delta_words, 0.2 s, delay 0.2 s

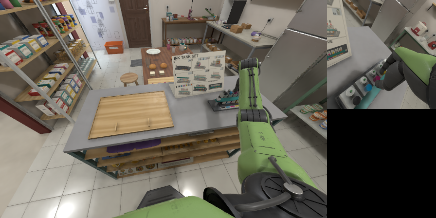R 487 451 570, 0 100 0, 85 0 52, 11, tips 15 28 125, 15 65 126, 7 43 74, -10 41 66. Base. Camera 584, 0 75 66, 100 0 0

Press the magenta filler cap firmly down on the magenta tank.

R left 1 down 13 tipaway 0t500500500i500500500m500500500r500500500 B500500500
